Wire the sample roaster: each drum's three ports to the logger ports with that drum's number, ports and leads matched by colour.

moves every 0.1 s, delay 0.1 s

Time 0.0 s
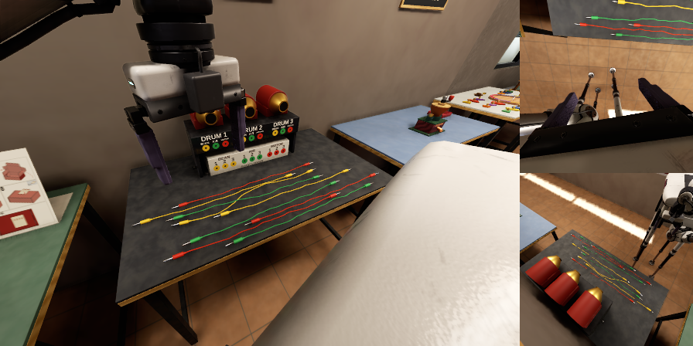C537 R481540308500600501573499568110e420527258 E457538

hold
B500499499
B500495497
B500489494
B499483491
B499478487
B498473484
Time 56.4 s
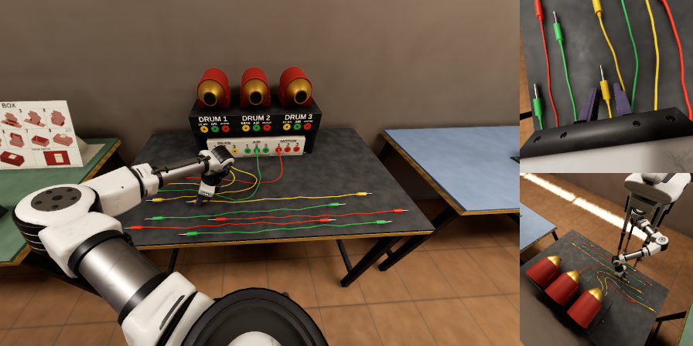C544 R441644361450587496494500600027e423567291 E496544

hold
R500500500500500500473
hold
hold
hold
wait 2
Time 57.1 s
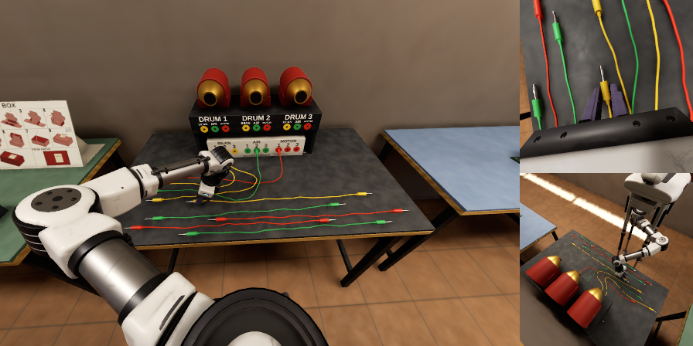C544 R440645361450587496494500600013e422567291 E496544

R501499500
R504490502500502500500
R508480505500506500500
R509472509500511500500
R507470512500515500500e502481496
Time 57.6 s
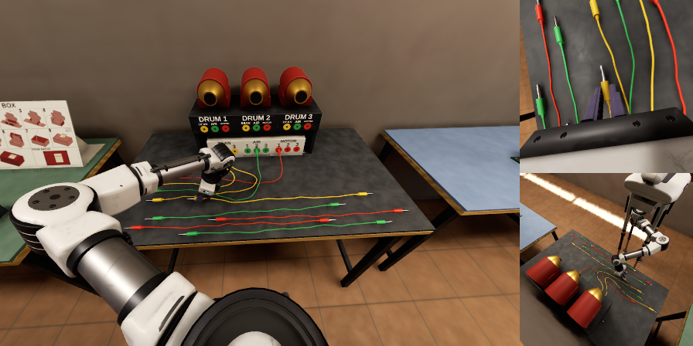C544 R442641362450587498497500600013e423565291 E496544

R505469515500517500500e502480495
R505470516500518500500e502482495
R507474516500519500500e501485494
R509477518500519499500
R511481519500519499500
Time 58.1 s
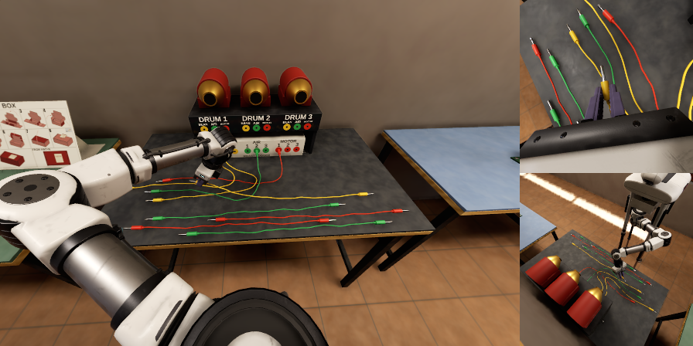C544 R446625369451586513528501596013e424556289 E496544

R513484520500519500500
R516489522500519500500
R517492523500519500500e504498506
R519495524500519499500e505500508
R521497524501519499500e505503510
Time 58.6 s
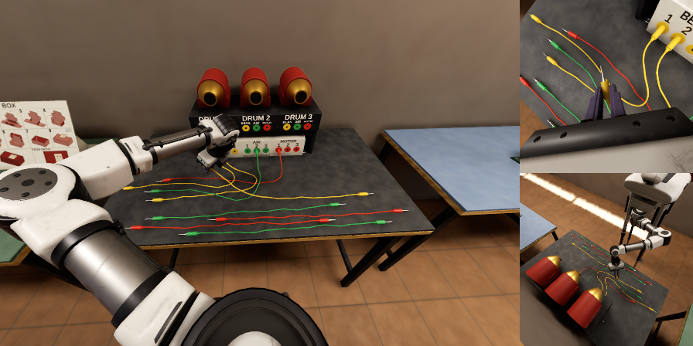C544 R453618380459587528558501581013e425554290 E496544

R523500525501519499500e505507512
R522502525500519500500e506507513
R522505524500519500500e505509512
R520507522500519500500e504509510
R517510521501519499500e502512508
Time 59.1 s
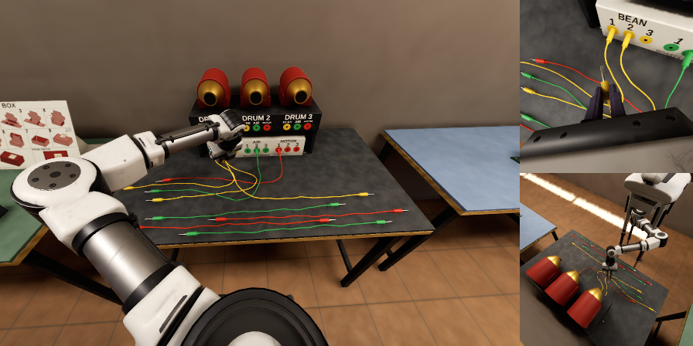C544 R464618393471587540582501557013e428557296 E496544

R514513520501519499500e501514507
R511519517500519499500e500517506
R508523515500518500500e498518503
R504525514500518500500e498520503
R502524514501516500500e498519502
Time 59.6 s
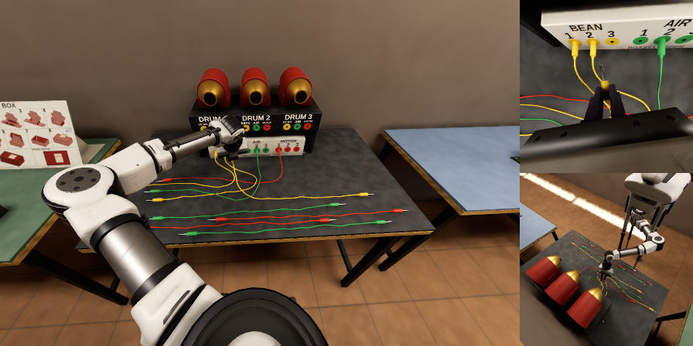C544 R471626403487587548597500526013e429564300 E496544

R501520514501513499500e500518504
R501514515500509499500e503512506
R500507515
R500502513
R499500509
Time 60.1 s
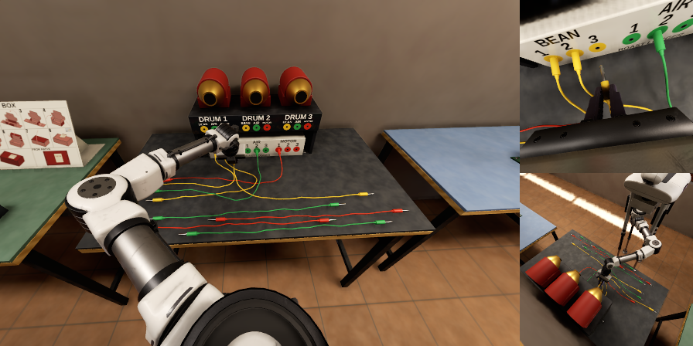C544 R471635410497587549600500506013e430572303 E496544

R500499506
R500500504
R500500503
hold
hold
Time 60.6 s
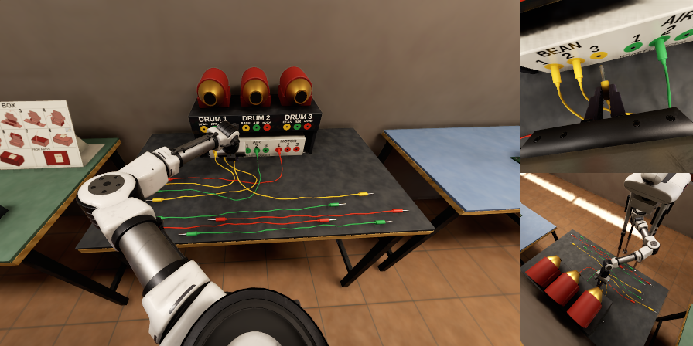C544 R471635414497587549600500506013e431573305 E496544

hold
R499502505501501500500
R499503511
R499503513
R500501511
R499500510
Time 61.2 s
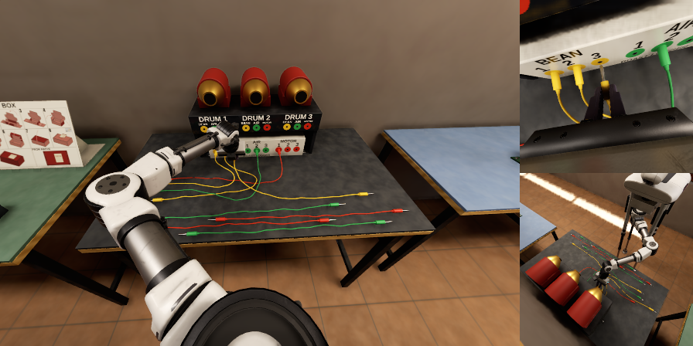C544 R471636417497587550600500506013e433575307 E496544

R499499512
R499500514
R499500516e511499511
R499500518
R499500518
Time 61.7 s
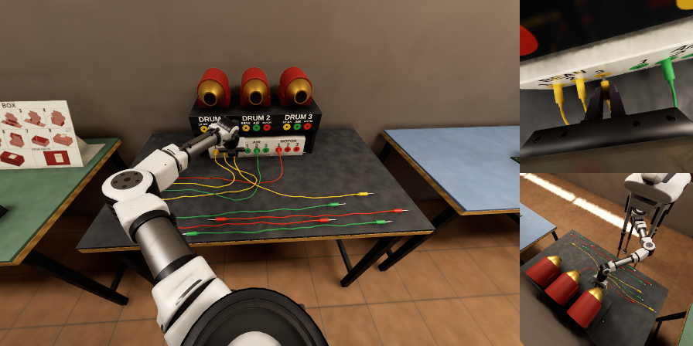C544 R470636423497587550600500506013e437575311 E496544

R500500515
hold
R500499506
R500500502
R500499501503501500500
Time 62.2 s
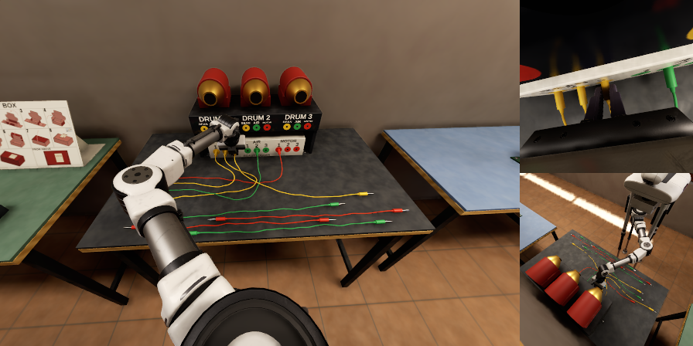C544 R470636426497588548600500506013e440576314 E496544

hold
hold
R501499501502500500514
hold
hold
